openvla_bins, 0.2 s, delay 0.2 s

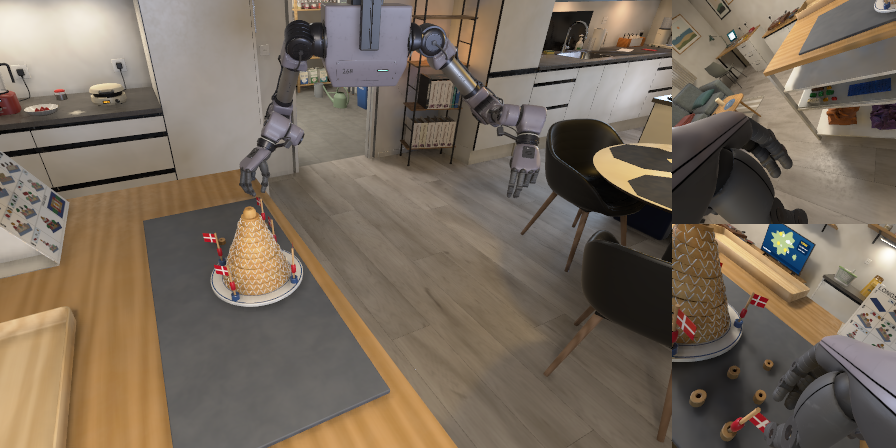R -258 -110 1305, 4 91 41, -77 30 -57, 22, tips 15 28 124, 22 65 126, 5 65 125, -11 40 66, -27 37 59. L 544 -107 1226, -1 85 53, 31 -50 81, 42, tips 15 -19 124, 23 -76 125, 5 -75 125, -11 -40 66, -27 -38 59. Base. Camera 1583, 1 -85 -53

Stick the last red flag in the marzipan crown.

128 136 131 128 128 128 58 128 128 128 128 128 128 128 128 128 128 128 128 128 128 128 128 128 128 128 128 128 111 128 128 128 128 128 128 128 128 128 128 128 128 128 128 128 128 128 128
